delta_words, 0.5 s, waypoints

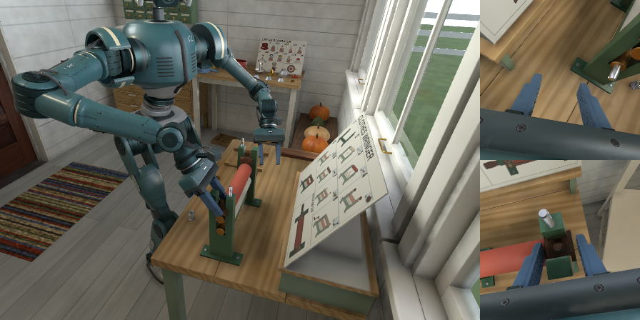R -28 460 543, 56 82 -16, -27 0 -96, 45. L 133 525 871, 5 77 -64, -100 1 -8, 51. Base. Camera 1360, 2 51 86, 100 -4 0

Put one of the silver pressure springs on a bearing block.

R left 9 up 20 away 3 tipaway 0 L right 0 tipleft 1 B500500500
